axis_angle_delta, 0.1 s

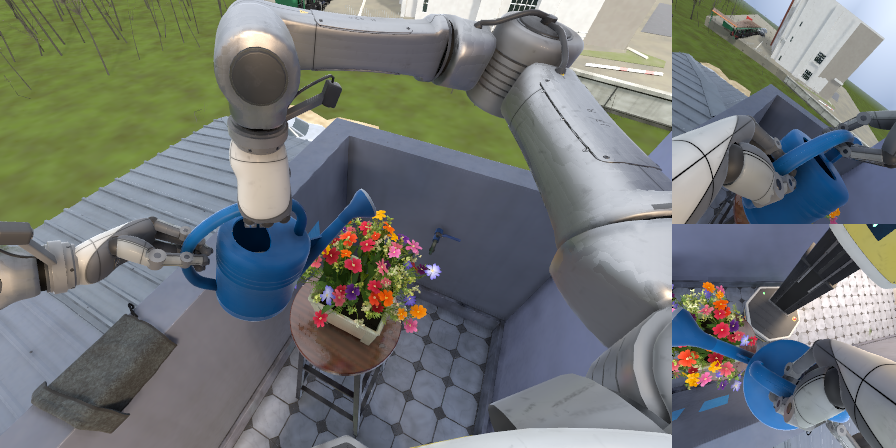R 493 -16 1262, 64 11 -76, -77 13 -63, 0, tips 19 51 131, 28 56 135, 6 47 132, -12 52 130. L 448 103 1220, -31 -85 -43, -95 24 21, 0, tips 18 -46 133, 25 -59 135, 6 -54 135, -11 -56 131. Head -17 48. Camera 132 -20 1596, 64 -19 -75, -29 -96 0

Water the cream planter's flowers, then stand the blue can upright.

right position: 0.0 -0.5 -0.6; rotation: 0.98 0.18 -0.06 7.8; thumb: -0.8 1.6 -0.7; index: -0.7 -1.5 -0.7; middle: 0.0 -0.2 -0.1; ring: 0.0 -0.3 -0.1
left position: 0.1 0.0 1.1; rotation: 1.00 0.10 0.00 8.0; thumb: 0.3 -2.9 -1.5; index: -0.3 1.7 -0.8; middle: -0.1 1.0 -0.5; ring: 0.0 0.5 -0.2
